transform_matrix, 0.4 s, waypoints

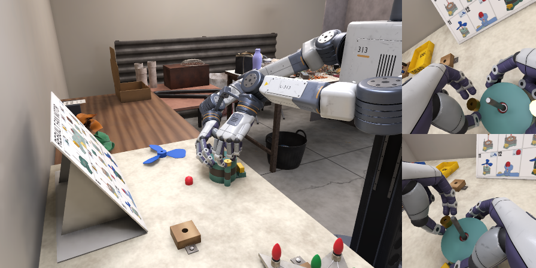R 581 -110 63, -20 77 -60, 97 26 0, 78, tips 15 -1 125, 23 91 126, 6 91 125, -11 43 56, -22 42 51. L 588 -58 84, 0 1 -100, -94 -34 0, 29, tips 15 -25 124, 24 -69 125, 6 -69 125, -10 -40 66, -21 -39 59. Base. Camera 942 578 462, -36 -85 -38, -92 40 -2
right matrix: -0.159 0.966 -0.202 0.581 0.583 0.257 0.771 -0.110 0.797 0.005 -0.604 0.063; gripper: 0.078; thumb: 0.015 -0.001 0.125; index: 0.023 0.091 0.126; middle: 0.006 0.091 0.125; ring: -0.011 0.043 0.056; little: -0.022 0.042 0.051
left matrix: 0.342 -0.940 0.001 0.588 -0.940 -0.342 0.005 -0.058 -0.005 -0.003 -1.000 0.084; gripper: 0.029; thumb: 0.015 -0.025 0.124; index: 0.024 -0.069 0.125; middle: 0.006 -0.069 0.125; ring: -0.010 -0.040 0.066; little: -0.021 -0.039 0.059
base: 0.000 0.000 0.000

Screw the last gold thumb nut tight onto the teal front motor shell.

right matrix: -0.161 0.965 -0.209 0.581 0.581 0.264 0.770 -0.110 0.798 0.002 -0.603 0.063; gripper: 0.063; thumb: 0.016 0.021 0.126; index: 0.022 0.081 0.127; middle: 0.007 0.081 0.125; ring: -0.010 0.042 0.056; little: -0.021 0.041 0.052
left matrix: 0.339 -0.941 -0.001 0.588 -0.941 -0.339 0.007 -0.058 -0.007 -0.001 -1.000 0.082; gripper: 0.018; thumb: 0.015 -0.029 0.125; index: 0.024 -0.061 0.125; middle: 0.006 -0.061 0.125; ring: -0.010 -0.040 0.065
base: -0.001 0.000 0.000
